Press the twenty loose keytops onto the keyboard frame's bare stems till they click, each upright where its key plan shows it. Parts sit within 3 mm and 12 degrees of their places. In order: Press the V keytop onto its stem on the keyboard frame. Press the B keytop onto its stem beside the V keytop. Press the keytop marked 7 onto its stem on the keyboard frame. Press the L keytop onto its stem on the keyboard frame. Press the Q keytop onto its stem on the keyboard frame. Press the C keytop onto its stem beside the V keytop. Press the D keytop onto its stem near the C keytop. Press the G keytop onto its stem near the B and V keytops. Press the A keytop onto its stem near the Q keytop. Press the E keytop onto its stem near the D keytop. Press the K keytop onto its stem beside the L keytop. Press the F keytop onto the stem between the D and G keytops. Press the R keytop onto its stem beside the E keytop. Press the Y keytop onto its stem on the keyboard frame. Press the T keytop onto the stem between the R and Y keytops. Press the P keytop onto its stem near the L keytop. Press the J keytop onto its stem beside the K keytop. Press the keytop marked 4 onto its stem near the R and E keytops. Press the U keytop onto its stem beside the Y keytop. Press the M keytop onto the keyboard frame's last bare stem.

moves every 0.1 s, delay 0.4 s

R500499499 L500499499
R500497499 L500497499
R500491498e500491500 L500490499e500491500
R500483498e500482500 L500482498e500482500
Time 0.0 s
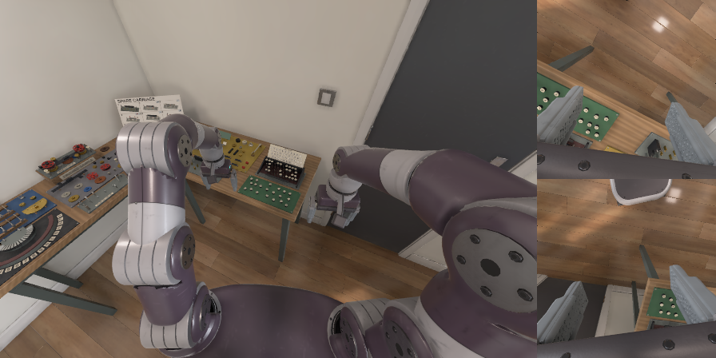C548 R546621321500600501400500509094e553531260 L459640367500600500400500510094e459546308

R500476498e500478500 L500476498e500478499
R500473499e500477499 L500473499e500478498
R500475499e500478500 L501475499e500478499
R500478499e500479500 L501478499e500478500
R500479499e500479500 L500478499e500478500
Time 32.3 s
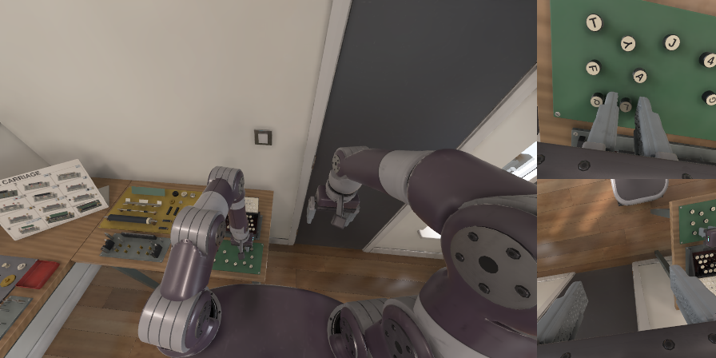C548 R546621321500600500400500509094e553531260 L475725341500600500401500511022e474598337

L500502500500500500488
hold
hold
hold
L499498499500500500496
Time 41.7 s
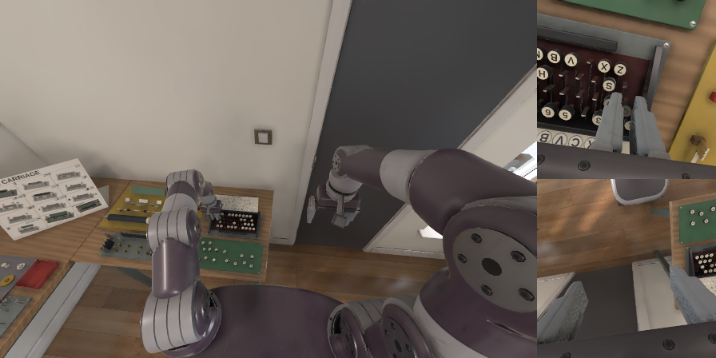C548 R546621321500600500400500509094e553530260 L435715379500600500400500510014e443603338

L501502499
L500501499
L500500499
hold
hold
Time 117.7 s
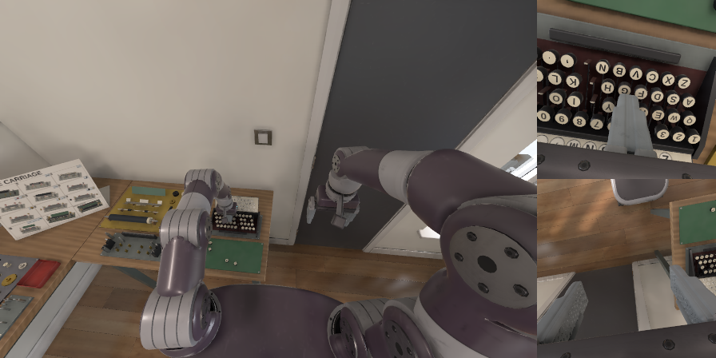C547 R546621321500600501400500509094e552531262 L453718379500600501400500510000e455603341

L483499476500461501500
L479502470500451500500
L475505468500447500500
L473508467499446500500
L475510467499446500500
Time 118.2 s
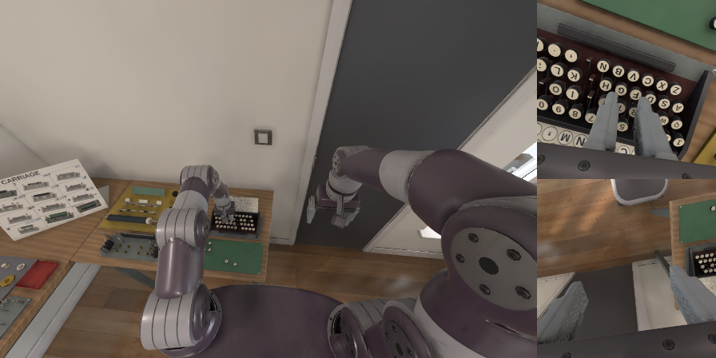C548 R546621321500600500400500509094e553531259 L450715373500600500402500482022e452597338

L477511469500446501500
L482509475500446501500
L488507483500448500500
L494508490500457500500
L499510497500470501500
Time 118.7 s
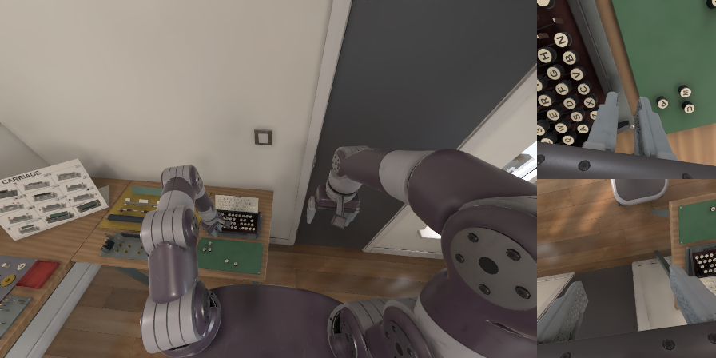C548 R546621321500600500400500509094e553531260 L437719355501600500464500407022e440596334

L501506499500485501500
L501501500500495500500
L500499499
hold
hold
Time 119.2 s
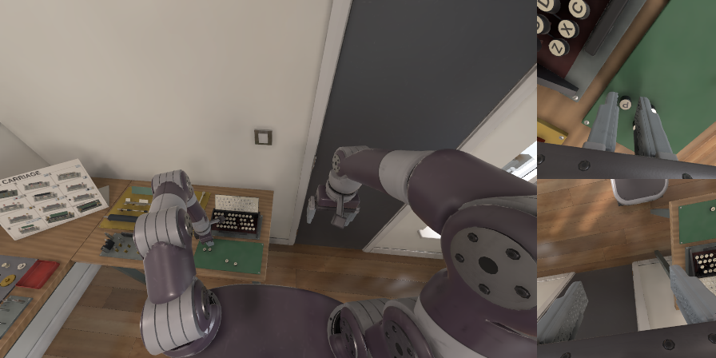C548 R546621321500600500400500509094e553531260 L432725350500600500540500408022e437600334

L501503499
L501506499
hold
L500501500500500500488
hold
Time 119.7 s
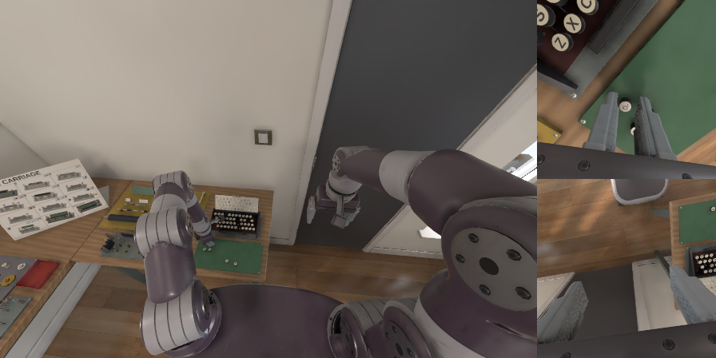C548 R546621321500600500400500509094e553531260 L432725350500600500541500409022e437601334

hold
hold
L501498499500502500496
L501491499500508500505
L501484499500517500500
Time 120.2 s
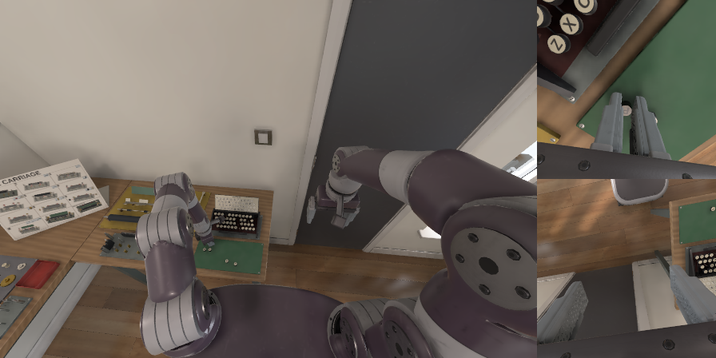C548 R546621321500600500400500509094e553531260 L432727350500600500541500409014e436602334

L507485503500528500500
L516490508500537500500
L527492514500542500500
L535490519500542500500
L542489522500542499500
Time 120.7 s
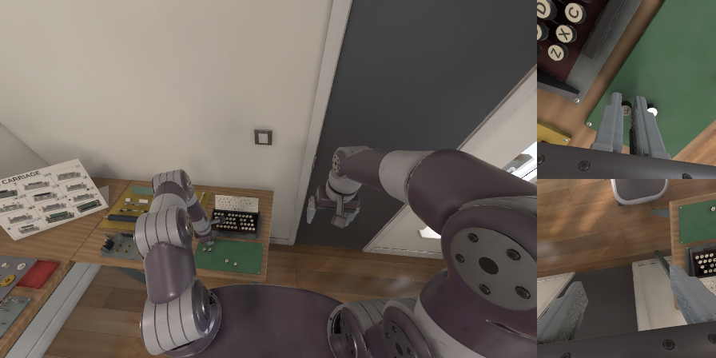C548 R546621321500600500400500509094e553531260 L433722350500600500516500401014e438598334

L546489524500542499500
L547490525501542499500
L547491524501542499500
L543493523500542499500
L538496520500542499500
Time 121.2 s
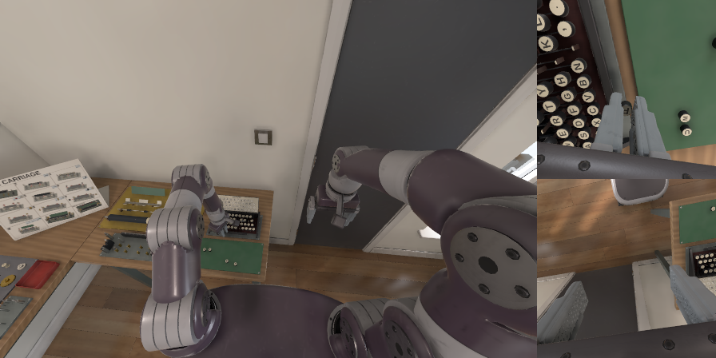C548 R546621321500600500400500509094e553531260 L453717361500600499439499420014e454595337

L529497516500538499500
L520498511501531499500
L510502504501521499500
L503505500500512500500
L500504499500505500500
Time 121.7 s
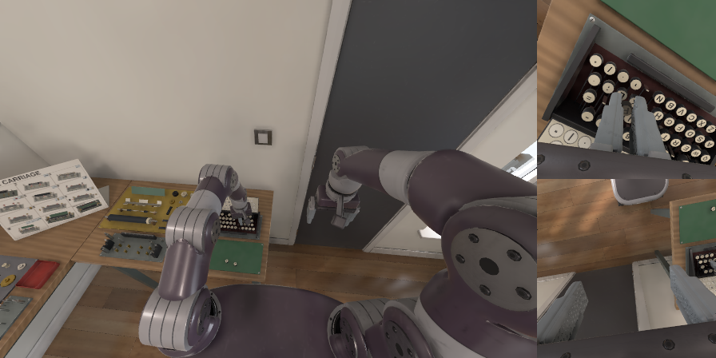C548 R546621321500600500400500509094e552531260 L474714373500600499401500487014e469597338

hold
hold
L499500500500500500500
L499502500
L499502500
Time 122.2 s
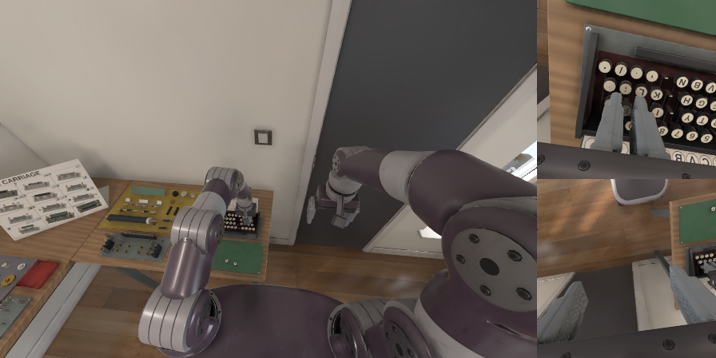C548 R546621321500600500400500509094e553531260 L477716374500600500400500509014e471600338

L500502500
L500503499
L500503499
hold
L500500499
hold
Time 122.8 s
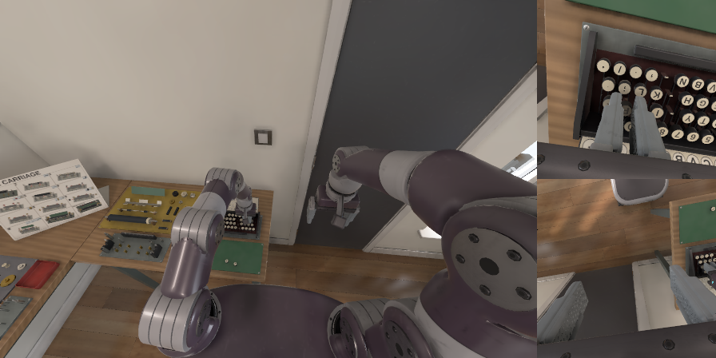C548 R546621321500600500400500509094e553531260 L477717375500600500400500509014e471602338

hold
L500500499500500500510
L500500499500500500505
hold
hold
L500498499
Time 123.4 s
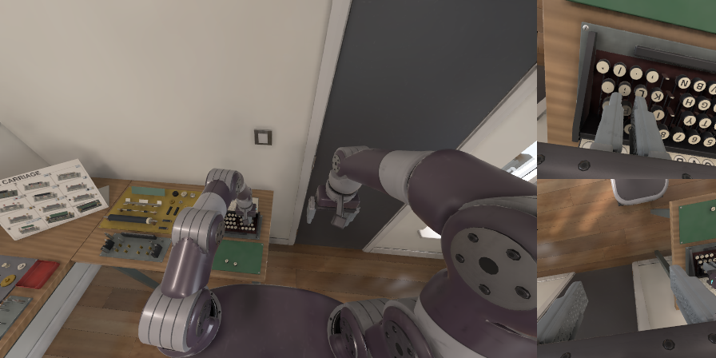C548 R546621321500600500400500509094e553531260 L477718375500600500400500509014e471602338

L500495499
L500494499500500500481
hold
hold
hold
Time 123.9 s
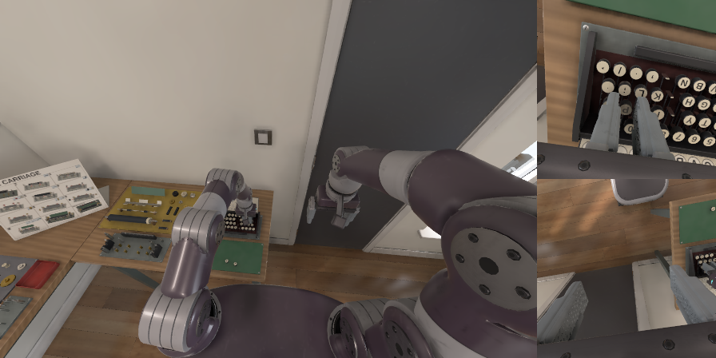C548 R546621321500600500400500509094e553531260 L477717375500600500400500509019e471601338

L500501499
L500505499
L500509499
L500512499
L500513499
L499514499
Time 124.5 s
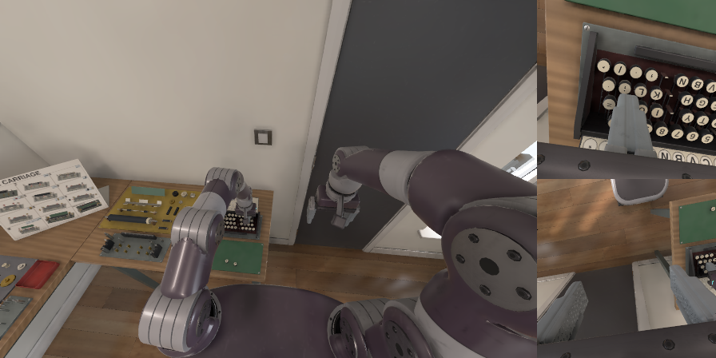C548 R546621321500600500400500509094e553531260 L477717375500600500400500509000e471602338

hold
hold
L500500499
L499489498499498500522
L498487494500488500500
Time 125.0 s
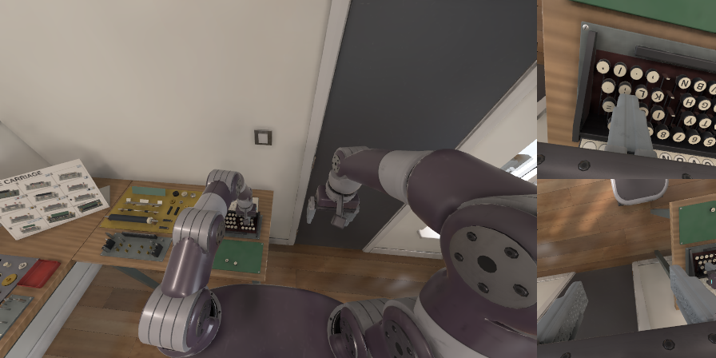C547 R546621322500600501400500509094e552531262 L477718377500600501400500509000e471603340

L497493485500476500500
L495498475500462500500
L493500469500452500500
L492502464500448500500
L491503460500447500500
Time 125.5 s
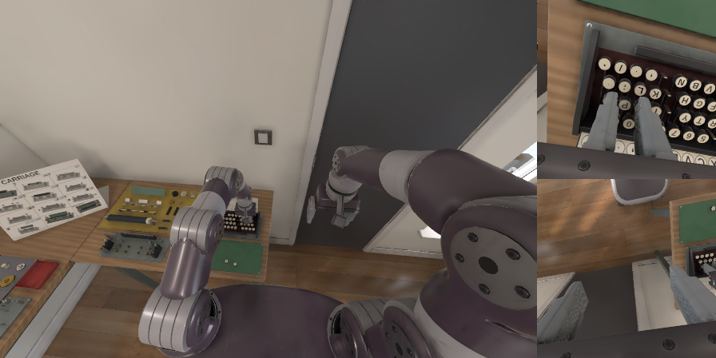C548 R546621321500600500400500509094e553531259 L477715372500600500400500496022e471597337

L490504456500446500500
L490506455499447500500
L491507459499451500500
L492506463500456500500
L492506466500455500500
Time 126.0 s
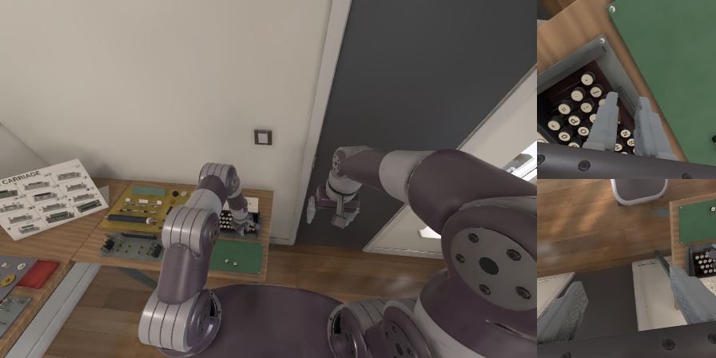C548 R546621321500600500400500509094e553531260 L472716354500600501444501417022e469592334

L493507466500451500500
L494507468499449500500
L495505476499448500500
L497506485499453500500
L499510493500465500500
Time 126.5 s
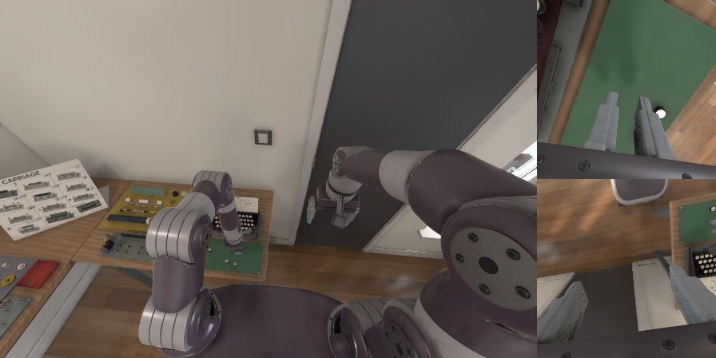C548 R546621321500600500400500509094e553531260 L467720334500600501533501406022e466594322

L500509498500478500500
hold
L500500499500499500500
hold
hold
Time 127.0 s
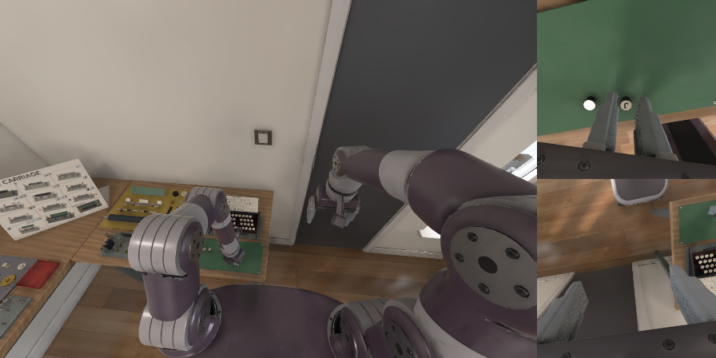C548 R546621321500600500400500509094e553531260 L466724326500600500592500461022e465599317

L500502499
L500505499
L500505499
L500502500500500500488
hold
hold
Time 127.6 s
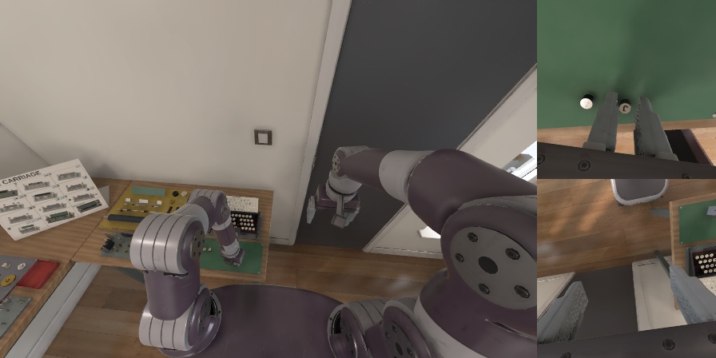C548 R546621321500600500400500509094e553531260 L466726326500600500594500465022e464600317

hold
L500498499501502500496
L500491499501510500500
L500484500500520500500
L500487505500534500500
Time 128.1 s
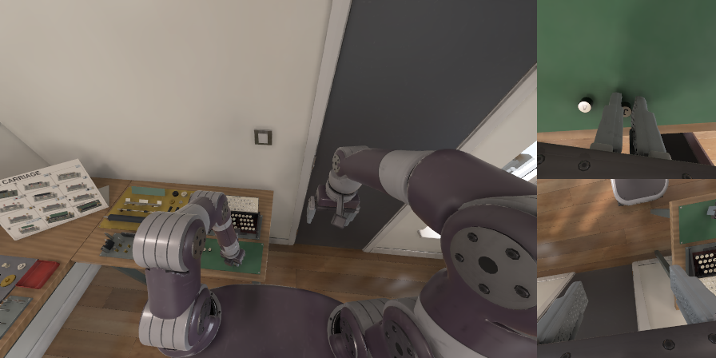C548 R546621321500600500400500509094e553531260 L466727326500600500594500465014e464601317

L499493511500546500500
L499495519499550500500
L498494527500551500500
Re500501500 L498493533500551500500e499493532
Re500502500 L498492536500551500500e499494531
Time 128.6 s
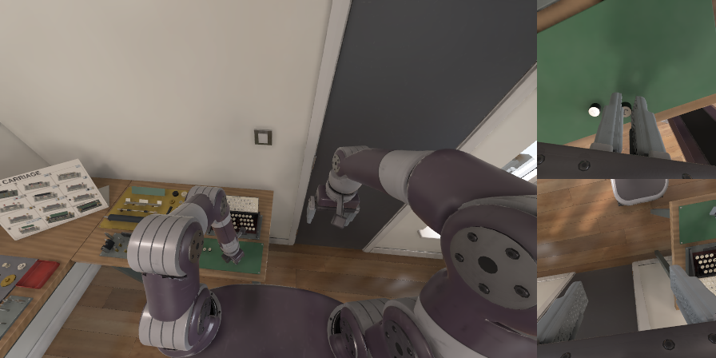C548 R546621321500600500400500509094e553531261 L466722328500600500564500423014e464596319

L498492539501551500500e498498519
L498492542501551500500
L498493540501552500500
L498495538501552500500
L499497534500552500500
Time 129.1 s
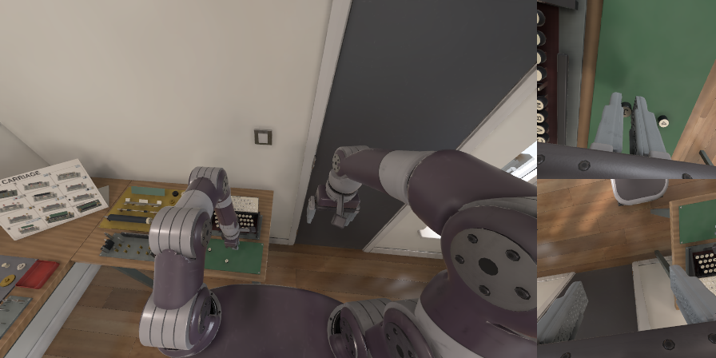C548 R546621321500600500400500509094e553531260 L465718346500600500471500404014e463593333

L499498529500551500500
L499498522501546499500
L499499515501539499500
L499502507501527500500
L500505501500515500500
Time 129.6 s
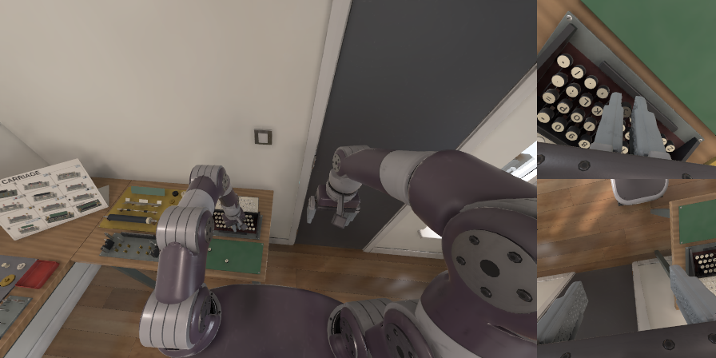C548 R546621321500600500400500509094e553531260 L464716366500600499404500472014e462596336

L500504500500506500500
L500501499
L500499499501500500500
hold
hold
